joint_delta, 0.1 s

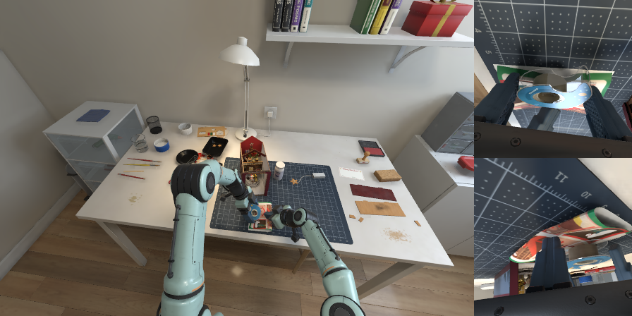R joints -23 87 42 43 -34 44 -55, 396 350 21, -6 67 -74, -100 -10 -1, 0. L joints 41 28 4 96 22 41 -111, 352 401 29, 27 -35 -90, 80 60 0, 82. Torso joints 283. Camera 6 65 820, 44 58 -69, 80 -61 0

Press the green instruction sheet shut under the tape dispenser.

R499502500497500501499501 L498499500500499500502490
